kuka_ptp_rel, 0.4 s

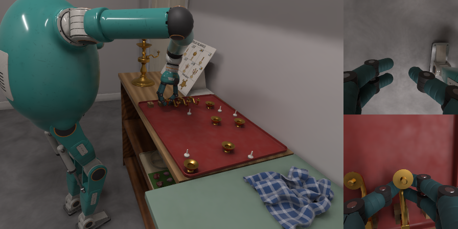R joints 83 85 -97 118 94 -72 -110, 325 -348 871, -19 -6 -98, -91 37 15, 2, tips 0 -9 145, 12 10 147, -12 10 146. L joints 24 44 -97 70 -158 27 -7, 130 330 427, 1 0 -100, 0 -100 0, 20, tips 0 19 146, 12 -18 147, -12 -18 147. Torso joints 487. Base. Camera -337 -1010 1314, 64 60 -48, 71 -70 8

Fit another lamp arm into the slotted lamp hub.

R: PTP_REL {A1 0.36, A2 0.60, A3 0.39, A4 0.43, A5 0.39, A6 -0.38, A7 -0.16}
R: GRIP(0.0)
L: GRIP(20.3)
